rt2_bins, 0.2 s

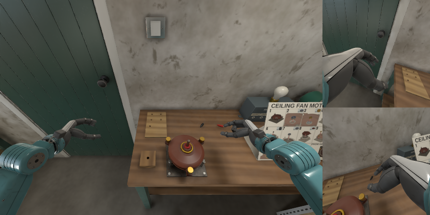R 461 -277 201, 44 63 -65, 82 -57 0, 20, tips 15 22 125, 15 72 126, 6 43 74. L 461 285 201, 44 -63 -64, -82 -57 0, 69, tips 15 -5 124, 24 -89 126, 6 -88 125. Base. Head 0 43. Camera 137 0 631, 73 0 -68, 0 -100 0

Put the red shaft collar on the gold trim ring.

1 128 128 128 128 128 128 202 128 128 128 128 128 128 128 128 128 128 128 128 128 128 128 73 128 128 128 128 128 128 128 128 128 128 128 128 128 128
